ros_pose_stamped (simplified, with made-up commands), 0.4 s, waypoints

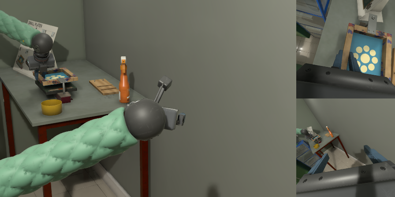R 817 -335 243, 34 90 -27, 91 -39 -13, 110. L 481 656 91, -13 54 -83, 96 26 2, 20. Base. Camera 583 -1394 639, 18 93 -31, 98 -19 -1
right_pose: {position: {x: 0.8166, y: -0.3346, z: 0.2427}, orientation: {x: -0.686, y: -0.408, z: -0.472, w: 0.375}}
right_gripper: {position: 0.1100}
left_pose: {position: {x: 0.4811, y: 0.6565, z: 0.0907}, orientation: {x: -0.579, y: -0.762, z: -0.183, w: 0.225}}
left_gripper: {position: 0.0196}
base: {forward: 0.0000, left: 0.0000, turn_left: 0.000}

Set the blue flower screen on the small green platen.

right_pose: {position: {x: 0.8168, y: -0.3347, z: 0.2425}, orientation: {x: -0.685, y: -0.408, z: -0.473, w: 0.375}}
left_pose: {position: {x: 0.4808, y: 0.6565, z: 0.0843}, orientation: {x: -0.579, y: -0.763, z: -0.183, w: 0.223}}
left_gripper: {position: 0.0005}
